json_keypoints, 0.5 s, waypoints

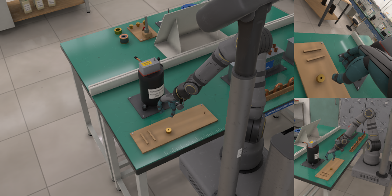R 409 104 110, 0 7 -100, 89 45 3, 34, tips 13 16 104, 20 63 105, 6 63 105. Base. Camera -507 585 1099, 69 -30 -66, -45 -89 -7
{"arm": {"points": [409.5, 95.7, 230.0, 384.8, 91.9, 109.6, 433.1, 116.5, 111.1], "thumb": [12.9, 16.1, 104.3], "index": [20.1, 63.0, 105.1], "middle": [5.6, 62.8, 105.1]}, "base": [0.0, 0.0, 0.000]}

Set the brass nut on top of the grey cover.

{"arm": {"points": [398.2, 104.7, 144.0, 374.4, 90.4, 24.1, 422.4, 118.2, 24.0], "thumb": [13.0, 15.9, 104.6], "index": [20.1, 62.3, 105.7], "middle": [5.6, 62.6, 105.3]}, "base": [0.0, -0.1, 0.000]}
